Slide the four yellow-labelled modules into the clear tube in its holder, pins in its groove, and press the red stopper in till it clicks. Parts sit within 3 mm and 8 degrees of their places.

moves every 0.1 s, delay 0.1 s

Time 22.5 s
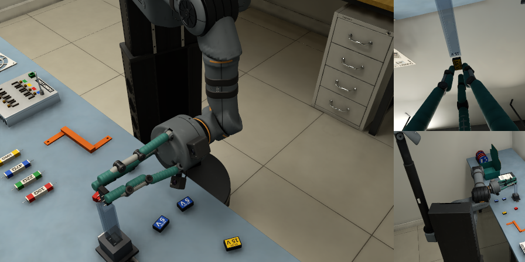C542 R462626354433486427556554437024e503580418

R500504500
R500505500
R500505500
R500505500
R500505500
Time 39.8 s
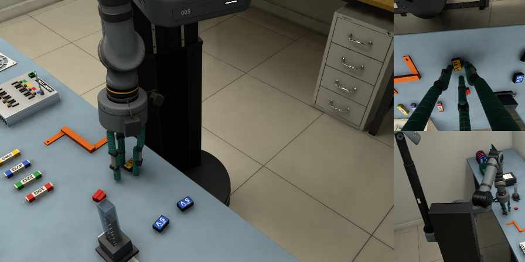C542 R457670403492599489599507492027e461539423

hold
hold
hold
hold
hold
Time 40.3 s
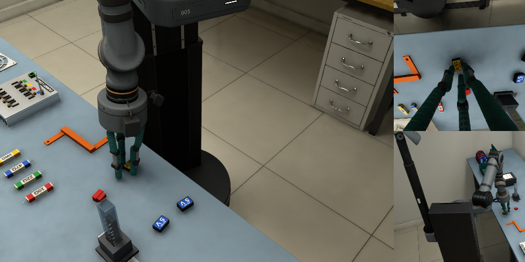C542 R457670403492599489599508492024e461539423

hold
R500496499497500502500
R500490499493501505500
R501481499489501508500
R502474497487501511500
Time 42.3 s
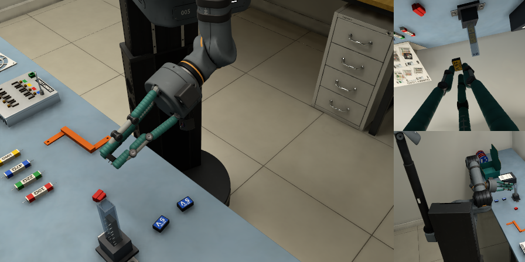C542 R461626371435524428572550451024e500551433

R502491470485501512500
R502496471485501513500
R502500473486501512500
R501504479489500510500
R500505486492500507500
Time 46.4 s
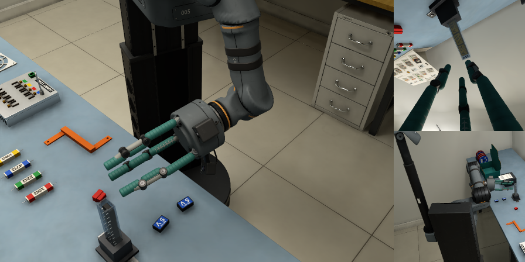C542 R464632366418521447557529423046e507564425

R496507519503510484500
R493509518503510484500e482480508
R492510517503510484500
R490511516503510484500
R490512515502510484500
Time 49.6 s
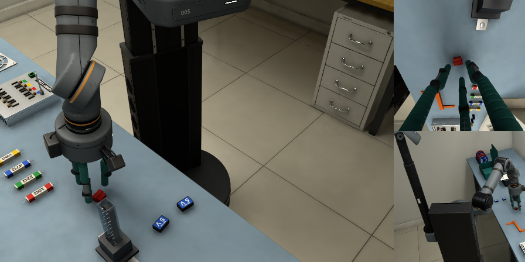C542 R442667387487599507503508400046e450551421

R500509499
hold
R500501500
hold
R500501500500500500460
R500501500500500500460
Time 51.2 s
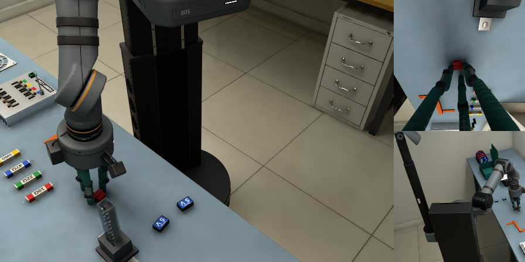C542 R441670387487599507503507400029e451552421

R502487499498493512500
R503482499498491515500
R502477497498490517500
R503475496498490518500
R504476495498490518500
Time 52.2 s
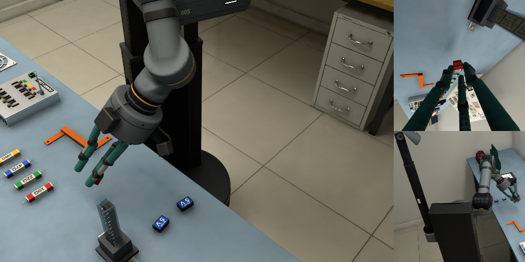C542 R445647382438576484534508406029e477546429

R507479490498490518500
R507480490498490517500
R507480489497490517500
R508481488497490517500
R509482486498490517500
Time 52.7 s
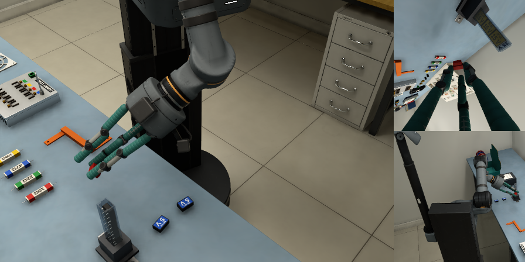C542 R449635376422552467548516414029e489550429

R509482485498490517500
R509484485497490517500
R509486484497490517500
R510487483497490518500
R511489482497490518500
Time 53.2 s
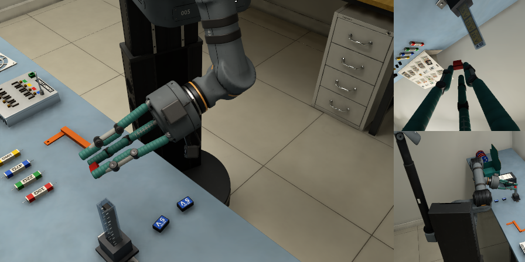C542 R454626367417524449556529422029e498558427

R511493481497490517500
R511497480498490516500
R510502481498490517500
R509506484497490516500
R507508488498491513500
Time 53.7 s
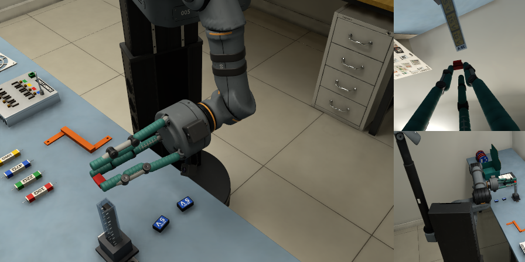C542 R460624357425496434558544431029e503574422

R505507492499494509500
R502505496499496505500
R501503499500498503500
hold
R500501500
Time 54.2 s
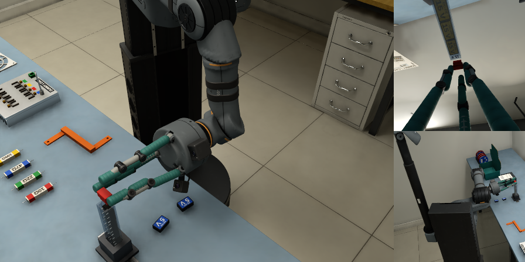C542 R462627354432485428558550435029e503581420

hold
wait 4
R500501500501500501500
R500502500502500502500
R501504500503500502500
R501504500
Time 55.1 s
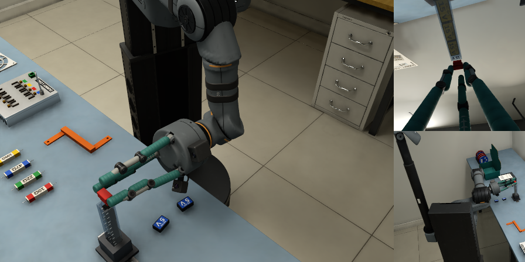C542 R462628354432486428557552436029e503582420

R500504500
R499505499
R500505499
R500500500
hold
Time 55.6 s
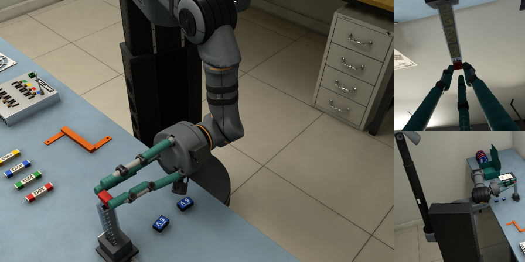C542 R463629354432485428556553436029e503583420

R499500499
hold
hold
hold
hold
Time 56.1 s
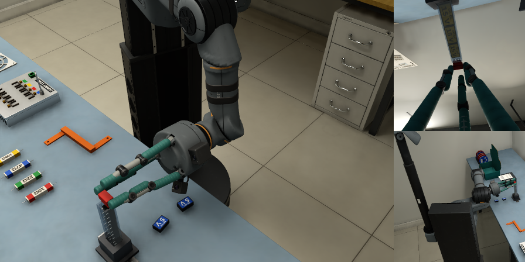C542 R463629354432486428556553437029e503583420

hold
R499499499
hold
R499502499
R500504500
R500505500
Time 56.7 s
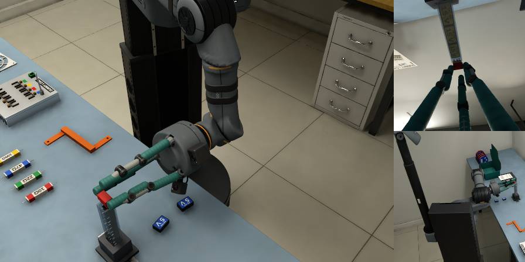C542 R462630354432486428556553437029e503583420

R500504500
hold
hold
R500503500
R500506499
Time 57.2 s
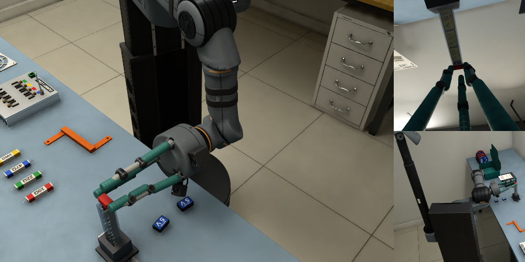C542 R462631354432486428556553437029e503585420

R500507499
R500509499
R499511498
R499512498
hold
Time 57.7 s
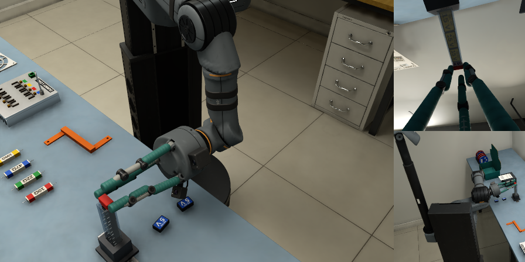C542 R462632354432484429556552435029e503588419

R500511497
R499508497
R499505498
R500502499
R500500500
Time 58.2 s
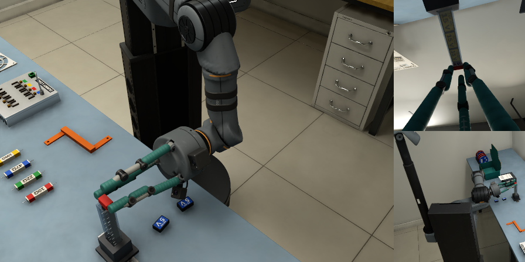C542 R462632354432485428556552436029e503586419

hold
R500500501501500500500
hold
hold
R500500500501500500517
hold
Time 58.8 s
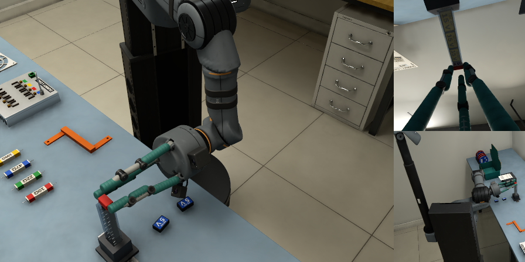C542 R462631354432486428556553437029e503585420

hold
R501500500500500500500
hold
hold
R500500500500500500517
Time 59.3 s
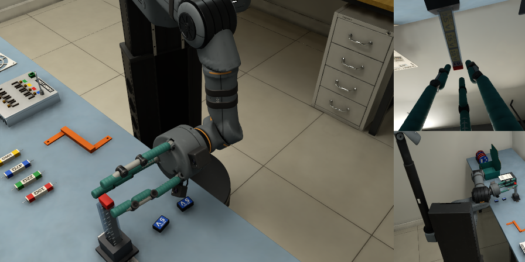C542 R462631354432486428556553437047e503585420

R502498502502500498500
R505496504505500495500
R509491509507501491500
R512487514509501489500
R515484516510500488500
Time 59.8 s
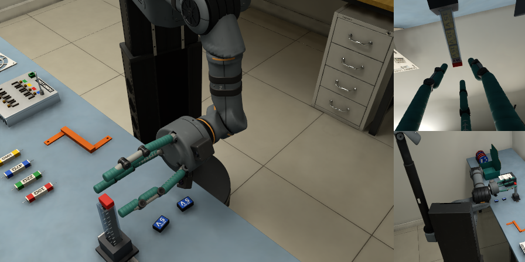C542 R465629357431498427561553441064e506570424

R515482516511501488500
R514481515511501488500
R512482512510501488500
R509485509510501488500
R505488505510501489500
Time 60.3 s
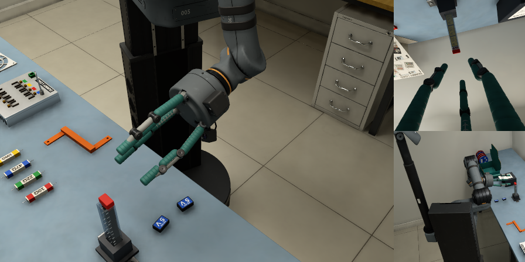C542 R473619365434528430573549451064e502543435

R503492502507501493500
R501496501504501496500
hold
hold
hold
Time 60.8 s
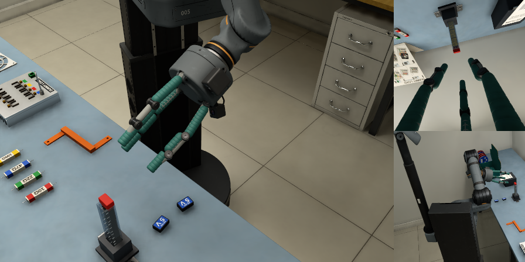C542 R474616366437541434577546455064e498536437

hold
hold
hold
hold
hold
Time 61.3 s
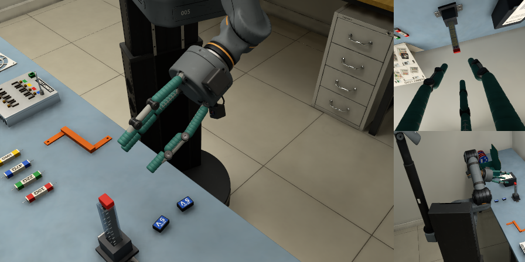C542 R474616366437541434577546455064e499536437

hold
hold
hold
hold
hold
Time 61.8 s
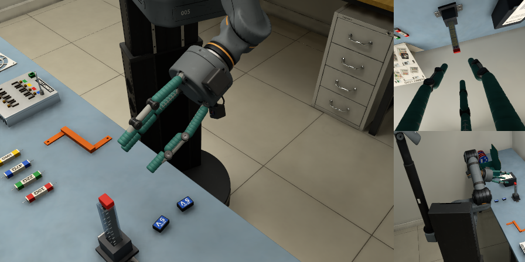C542 R474616366437541434577546455064e499536437

done
